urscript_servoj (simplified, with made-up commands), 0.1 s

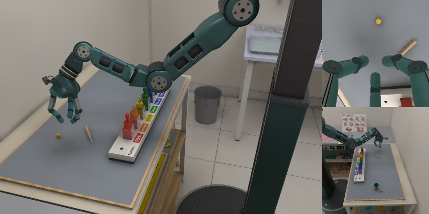R joints -23 40 80 24 -79 157, 581 274 123, 2 13 -99, -62 -78 -11, 27, tips 0 -22 153, 19 11 152, -19 11 152. Torso joints 650. Base. Camera -29 949 706, 30 -79 -54, -93 -36 -1
servoj([-0.3948, 0.6971, 1.3893, 0.4125, -1.3780, 2.7327])
rq_move(208)
set_thumb([0.000, -0.022, 0.153])
set_index([0.019, 0.011, 0.152])
set_middle([-0.019, 0.011, 0.152])
set_torso([0.650])
set_base([0.000, 0.000, 0.0000])

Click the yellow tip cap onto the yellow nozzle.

servoj([-0.3879, 0.8001, 1.0770, 0.3661, -1.1691, 2.6872])
rq_move(207)
set_index([0.020, 0.011, 0.152])
set_middle([-0.020, 0.011, 0.151])
set_base([0.000, 0.000, 0.0001])
